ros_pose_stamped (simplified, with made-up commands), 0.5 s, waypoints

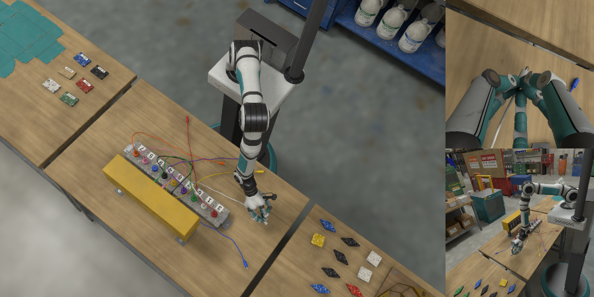R 414 425 71, 19 67 -72, 85 -48 -21, 8, tips 0 -12 144, 10 -4 143, 6 8 144, -6 11 144, -11 -6 144. Base. Camera 1022 525 1965, -37 -22 -90, -61 79 6
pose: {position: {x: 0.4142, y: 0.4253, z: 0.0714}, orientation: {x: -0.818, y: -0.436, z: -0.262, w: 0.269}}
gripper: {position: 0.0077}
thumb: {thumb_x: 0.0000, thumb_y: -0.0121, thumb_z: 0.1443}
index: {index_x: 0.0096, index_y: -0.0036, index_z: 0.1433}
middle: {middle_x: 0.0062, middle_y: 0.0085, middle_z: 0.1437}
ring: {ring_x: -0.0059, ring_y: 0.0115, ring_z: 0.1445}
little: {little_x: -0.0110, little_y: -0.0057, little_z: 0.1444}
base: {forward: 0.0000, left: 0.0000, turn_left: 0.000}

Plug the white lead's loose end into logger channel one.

pose: {position: {x: 0.4561, y: 0.3444, z: 0.1667}, orientation: {x: -0.895, y: -0.247, z: -0.311, w: 0.203}}
gripper: {position: 0.0000}
thumb: {thumb_x: 0.0000, thumb_y: -0.0092, thumb_z: 0.1422}
index: {index_x: 0.0058, index_y: -0.0024, index_z: 0.1412}
middle: {middle_x: 0.0036, middle_y: 0.0049, middle_z: 0.1408}
ring: {ring_x: -0.0037, ring_y: 0.0053, ring_z: 0.1411}
little: {little_x: -0.0059, little_y: -0.0019, little_z: 0.1411}
base: {forward: 0.0001, left: 0.0000, turn_left: 0.000}
